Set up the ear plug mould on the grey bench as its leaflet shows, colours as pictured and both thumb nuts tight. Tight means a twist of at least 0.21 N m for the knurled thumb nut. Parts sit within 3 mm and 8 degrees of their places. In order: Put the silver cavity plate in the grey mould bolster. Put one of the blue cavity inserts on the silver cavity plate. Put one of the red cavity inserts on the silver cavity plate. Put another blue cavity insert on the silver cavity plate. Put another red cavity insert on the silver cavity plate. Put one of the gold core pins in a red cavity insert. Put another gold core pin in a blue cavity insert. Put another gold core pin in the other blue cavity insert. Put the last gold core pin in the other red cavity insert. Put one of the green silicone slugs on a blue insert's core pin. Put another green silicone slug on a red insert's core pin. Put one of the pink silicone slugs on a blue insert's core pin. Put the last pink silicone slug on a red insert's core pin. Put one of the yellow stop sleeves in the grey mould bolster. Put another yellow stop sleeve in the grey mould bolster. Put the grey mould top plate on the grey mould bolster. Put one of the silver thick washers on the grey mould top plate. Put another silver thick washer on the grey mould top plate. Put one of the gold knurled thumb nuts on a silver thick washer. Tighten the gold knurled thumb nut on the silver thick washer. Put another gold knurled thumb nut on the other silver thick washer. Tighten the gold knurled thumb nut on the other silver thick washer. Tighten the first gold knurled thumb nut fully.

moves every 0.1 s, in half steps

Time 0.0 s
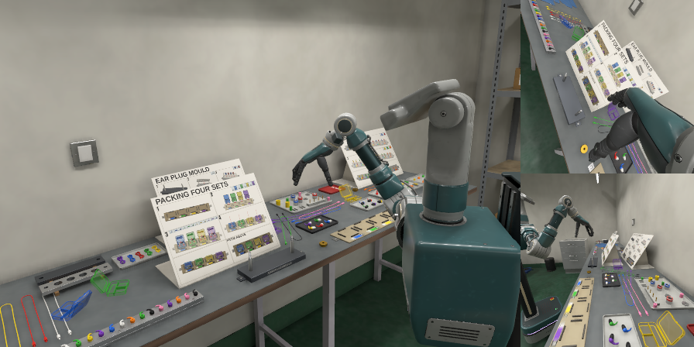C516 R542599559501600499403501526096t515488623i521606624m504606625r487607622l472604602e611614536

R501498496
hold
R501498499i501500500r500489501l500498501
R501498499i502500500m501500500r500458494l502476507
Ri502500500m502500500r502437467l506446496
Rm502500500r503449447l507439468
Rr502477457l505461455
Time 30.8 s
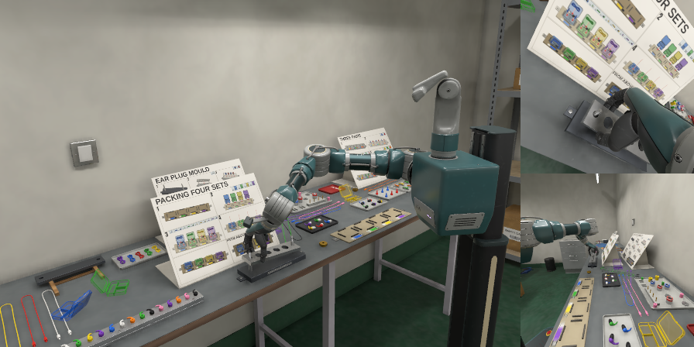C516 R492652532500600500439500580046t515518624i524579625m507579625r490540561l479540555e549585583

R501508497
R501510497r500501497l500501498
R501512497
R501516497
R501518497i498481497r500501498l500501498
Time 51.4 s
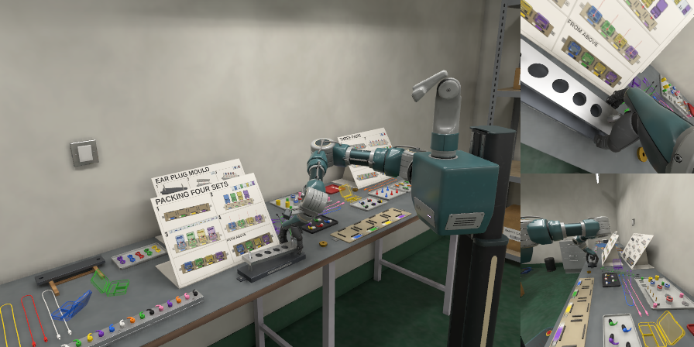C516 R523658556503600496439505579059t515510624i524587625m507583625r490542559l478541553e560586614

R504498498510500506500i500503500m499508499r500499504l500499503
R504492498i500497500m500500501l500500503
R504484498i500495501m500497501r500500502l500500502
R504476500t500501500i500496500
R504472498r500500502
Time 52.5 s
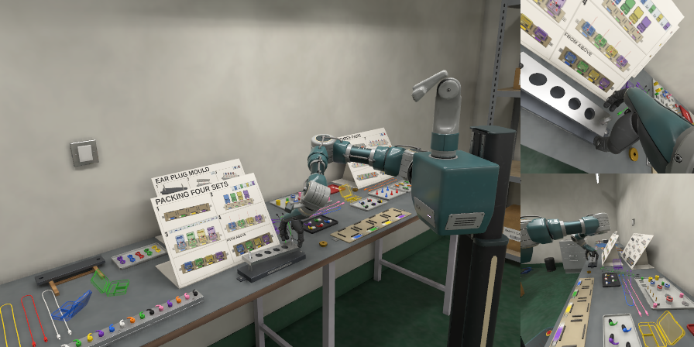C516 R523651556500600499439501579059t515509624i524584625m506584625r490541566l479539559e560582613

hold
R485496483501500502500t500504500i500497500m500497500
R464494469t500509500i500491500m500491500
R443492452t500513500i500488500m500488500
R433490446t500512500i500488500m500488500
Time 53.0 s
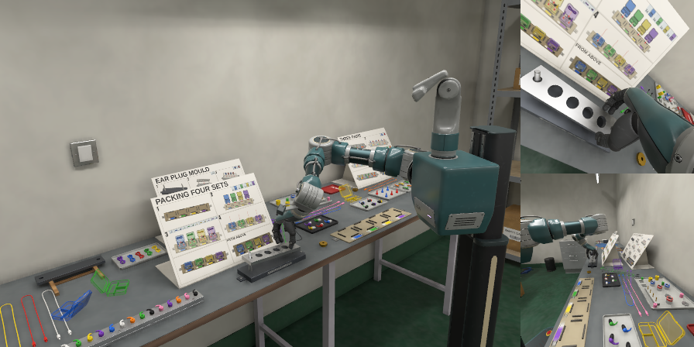C516 R515650549500600500439500579039t515519624i524574625m506574625r490541566l479539560e557582608

R429488442503500501500t500510500i500488500m500488500
R426488441t500508500i500495500m500495500e472496422
R425488439t499501500i500495500m500495500
R426486441t499502500
R432488444t500498500i499500500m500499500
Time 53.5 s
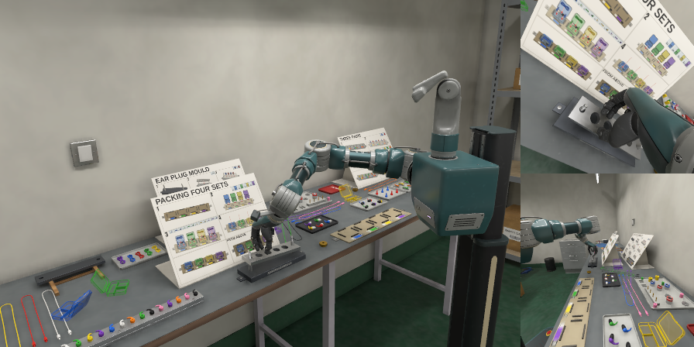C516 R496648535500600501439499579022t515527624i524564625m506565626r490541566l479539560e550582588

R439490450502500504500t501508498i499496499m500496498r500500499l500500499
R455500464t500501500i500499500m500499500r500499500l501500500
R474506479t500504499i500498499m500497499r500500499
R491508491t501512497i499494498m500493498r500500498l500500498
Rt500499501i500501500m500501500r499500500l500500501
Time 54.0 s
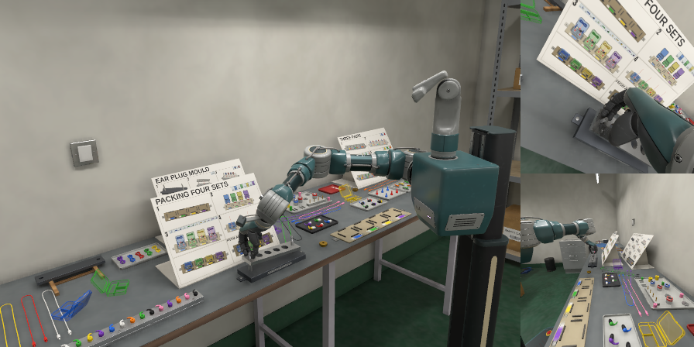C516 R487649528499600502439498579008t516536622i523560624m506559624r490540565l479539558e548584576

Rt500501500i500500501m500499500r499500500l500501500
Rt499493503i501504502m500505502r500500501l500500501
R502498499t500497501
hold
Rt500499500
Ri500502500
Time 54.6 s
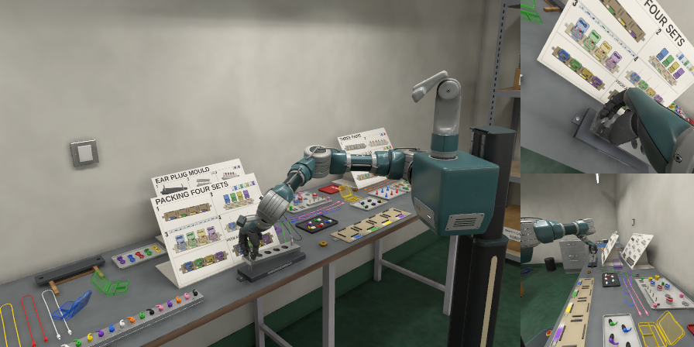C516 R487649528499600502439498579018t515530624i524563626m506564625r490540566l478539559e548584576

R503498501
hold
R502498499
Ri500499500
hold
R501500497
R503504496
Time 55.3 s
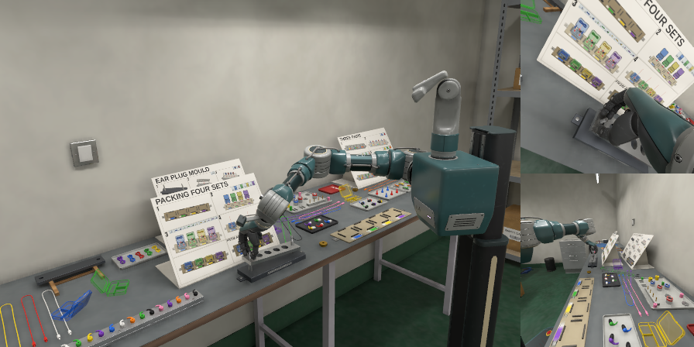C516 R487648528499600502439498579018t515530624i524564625m506564625r490540566l478539559e548584577

R502506495
R503508496
R503510496
R503514496
R503516496
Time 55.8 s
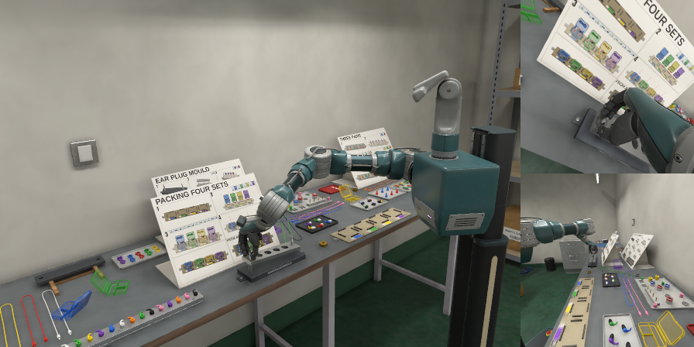C516 R487649528498600502440498580018t515530624i523564625m506564625r490540566l478539559e548585576

R503518496
R503522496
R503524496
R503528496e499506494
R503530496
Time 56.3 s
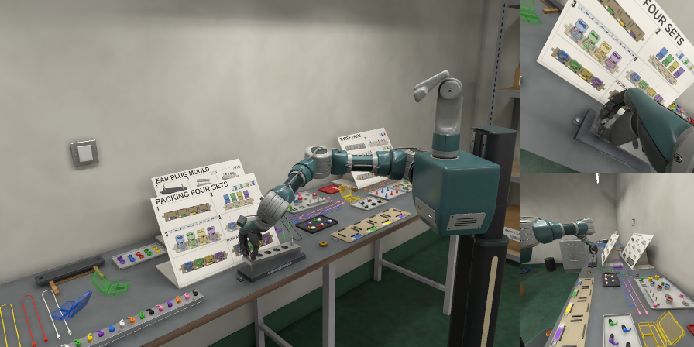C516 R487649528497600501440497580019t515529624i523563625m506564625r490540566l478539559e548585576

R504532496i501501501
R504536496
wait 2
Ri501501501
hold
Rt501500501
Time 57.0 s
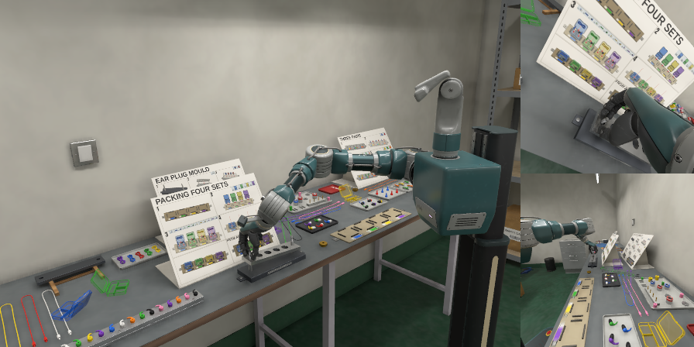C516 R487649528496600501440497580019t515530624i524563625m506564625r490540566l478539559e548584576

hold
Ri501502501
hold
hold
R501536497496498493500
R501536497493498490500
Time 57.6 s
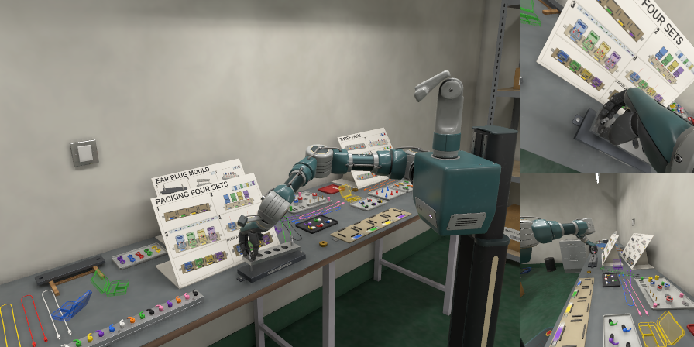C516 R487649528497600501440498580018t515530625i524564625m506564625r490540566l478539559e548584576

R499536498491498487500
R501534497491498487500t501500500
R501534497492498488500
R503534496492498488500i501503501
R502532495492498488500
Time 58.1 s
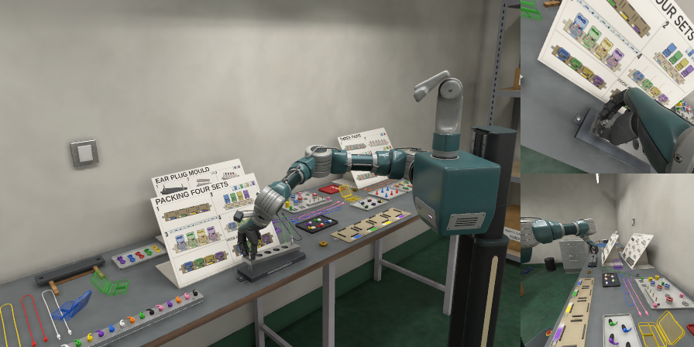C516 R487649529502600493440507580018t515529625i524561624m506563625r490540566l478539559e549585579

R504532494492498488500t500501499i501506502
R505532493492498488500
R505530493492498488500i501508503
Ri501509503m500502500
Rm500502501
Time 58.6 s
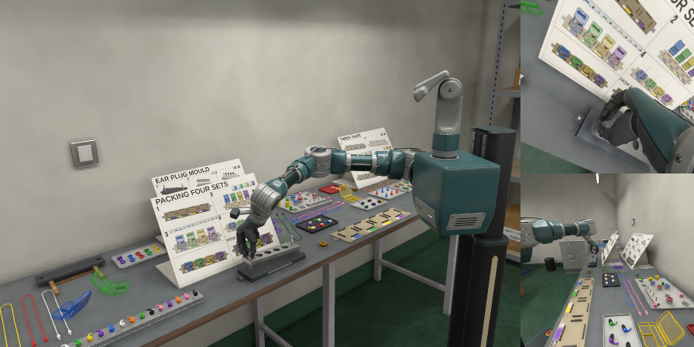C516 R486649529507599487441514579016t516530624i523560624m506563625r490540566l478539559e549586581

Ri502510504m500503501
Ri502511504
Ri502512504
hold
Ri503513503
Ri503514503
Rm500499500
Ri503515503
hold
Ri503515503
Ri503516503
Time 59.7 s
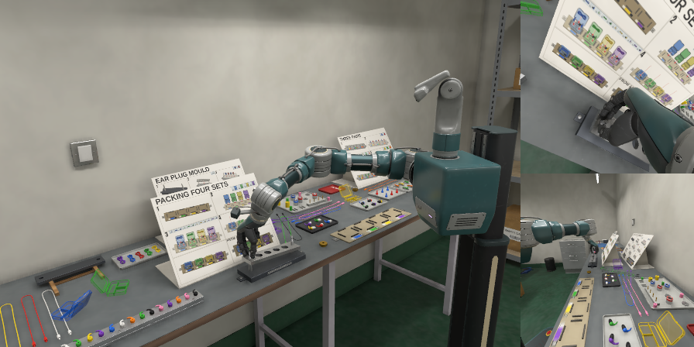C516 R487649529507599487440514579017t516530624i523562625m506564625r490540566l478539559e549586581

R506534490503498496500
R506536490509498500500i503516503
R506536490513498503500i503516503
R506536490513498503500i503516503
R506536490513498503500i503516503
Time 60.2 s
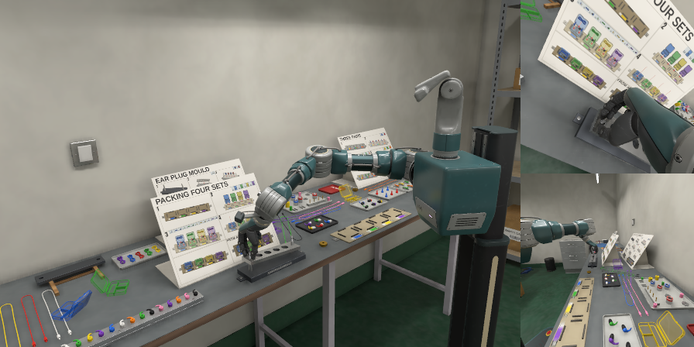C516 R487649528500600496440503580018t516530624i524563625m506564625r490540566l478539559e548585578

R504536491510498502500i503516503
R503536492510498502500
R502538495509500500500t499498501
R501540497508500498500
R499544498t499496502i503512502
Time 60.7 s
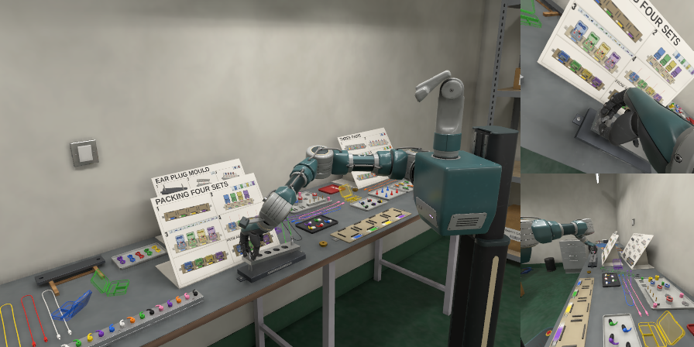C516 R488649527495600503440494580017t515533623i524567626m506564625r490540566l478539559e548585575

R498546501t499495502
R498550501t499494502i502510501
R496552502t499493502i502509501
R498556501t499492502i502509501
R498558501t499492502i503508501
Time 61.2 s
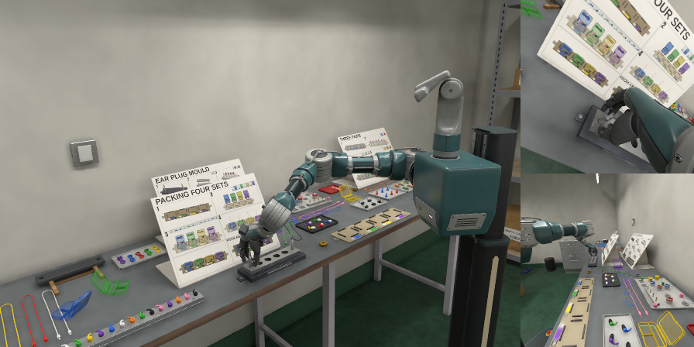C516 R487656528497600504440496580027t514527625i526575627m506564625r490540566l478539559e548588574

R499518498t500499500i499494499
Rt501503499i498490498
Ri498491499
Ri499495499
hold
hold
